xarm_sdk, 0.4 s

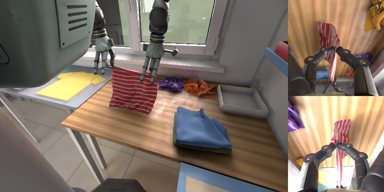R 423 -242 203, 1 10 -99, -96 28 2, 0, tips 0 -8 144, 23 103 129, 0 9 146, -23 102 129. L 493 -17 219, 3 -12 -99, 95 -29 6, 0, tips 0 8 144, 23 -102 129, 0 -9 146, -23 -103 129. Base. Camera -160 -244 482, 81 8 -58, 6 -100 -5
right.set_servo_cartesian([423.5, -241.9, 202.5, 178.7, 5.7, -106.7])
right.set_gripper_position(0)
right.move_thumb(0.0, -8.2, 144.3)
right.move_index(23.0, 103.1, 128.5)
right.move_middle(0.0, 9.3, 145.7)
right.move_ring(-23.0, 102.3, 129.5)
left.set_servo_cartesian([493.1, -16.5, 219.3, 176.4, 6.0, 72.7])
left.set_gripper_position(0)
left.move_thumb(0.0, 8.4, 144.1)
left.move_index(23.0, -102.3, 129.4)
left.move_middle(0.0, -8.9, 145.6)
left.move_ring(-23.0, -102.6, 129.1)
base.move(0.0, 0.0, 0.0)

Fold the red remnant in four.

right.set_servo_cartesian([469.4, -256.6, 173.4, 183.9, 5.6, -106.8])
right.move_thumb(0.0, -4.1, 142.7)
right.move_index(23.0, 103.1, 128.6)
right.move_middle(0.0, 3.2, 143.4)
right.move_ring(-23.0, 102.5, 129.6)
left.set_servo_cartesian([543.9, -32.2, 189.3, 173.7, 6.0, 72.7])
left.move_thumb(0.0, 4.9, 142.8)
left.move_index(23.0, -101.8, 129.1)
left.move_middle(0.0, -2.0, 142.7)
left.move_ring(-23.0, -102.9, 128.8)
